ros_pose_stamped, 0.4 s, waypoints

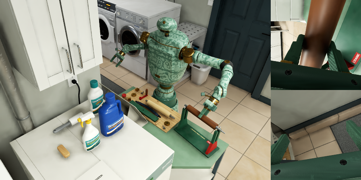R 243 -526 875, 75 -16 -65, -20 -98 0, 110. L 447 633 1036, 68 -11 -72, -72 9 -69, 43. Base. Camera 1534 1066 2098, -56 -55 -61, -71 71 1
right_pose: {position: {x: 0.2433, y: -0.5262, z: 0.8749}, orientation: {x: 0.903, y: -0.092, z: 0.418, w: 0.045}}
right_gripper: {position: 0.1100}
left_pose: {position: {x: 0.4469, y: 0.6332, z: 1.0361}, orientation: {x: -0.612, y: 0.697, z: -0.287, w: 0.238}}
left_gripper: {position: 0.0434}
base: {forward: 0.0000, left: 0.0000, turn_left: 0.000}

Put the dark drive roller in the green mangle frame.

right_pose: {position: {x: 0.2433, y: -0.5265, z: 0.8748}, orientation: {x: 0.903, y: -0.092, z: 0.418, w: 0.045}}
left_pose: {position: {x: 0.4459, y: 0.6328, z: 1.0291}, orientation: {x: -0.612, y: 0.697, z: -0.288, w: 0.239}}
left_gripper: {position: 0.0334}
base: {forward: 0.0001, left: -0.0002, turn_left: 0.000}
